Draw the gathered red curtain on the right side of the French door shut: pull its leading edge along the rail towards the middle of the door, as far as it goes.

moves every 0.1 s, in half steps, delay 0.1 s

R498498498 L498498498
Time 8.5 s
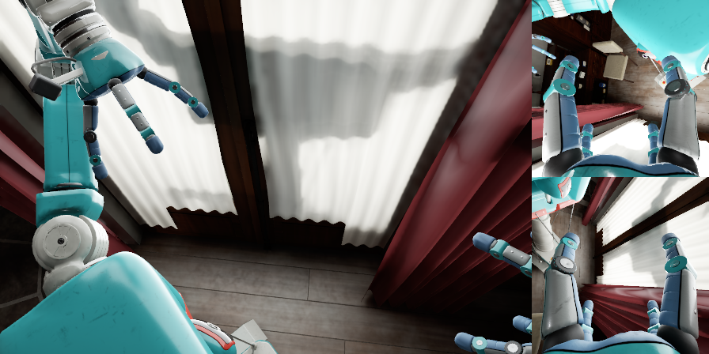C562 R557612278447564556568494573126t500427623i572500623m500572623r428500623e567626198 L458609325544568441417505444126t500573623i573500623m500427623r427500623e405633382

L508510502498496500500
L524530507494492500500
L539554516490486499500
L551574523486480501500
L557586525484476501500
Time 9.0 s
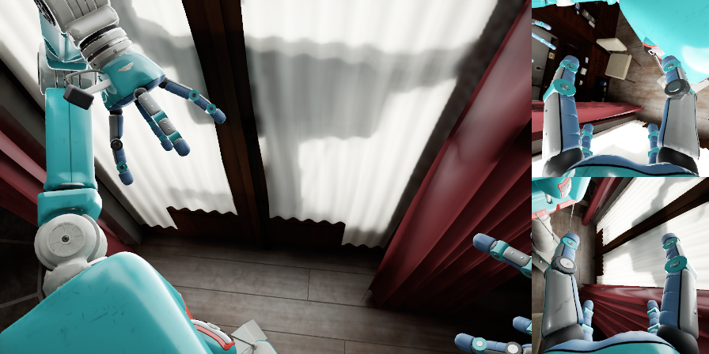C562 R557613278447564556568494573126t500427623i572500623m500572623r428500623e568627197 L466620328550564441423500436126t500573623i573500623m500427623r427500623e400641384

L555588525482476501500e456552504
L553590525482476501500
L551592525484476499500
L551592527484476499500
L548592529484476501500
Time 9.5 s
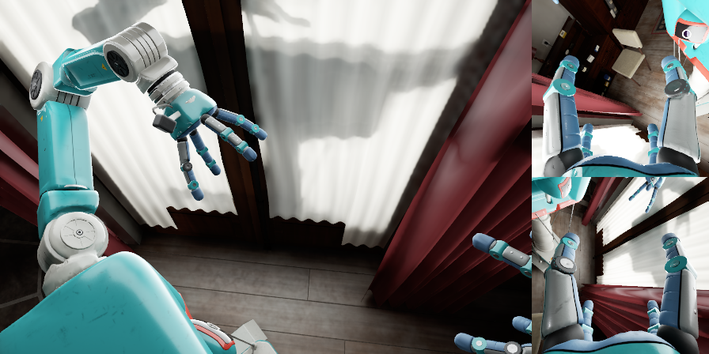C562 R557613278447564556568494573126t500427623i572500623m500572623r428500623e568626197 L482646335563554444440488421126t500573623i573500623m500427623r427500623e390655384

L549592527484476501500
L549592527484476501500e488540499
L549594527484476501500e496536498
L549592527484476501500e500538500
L549592527484476499500
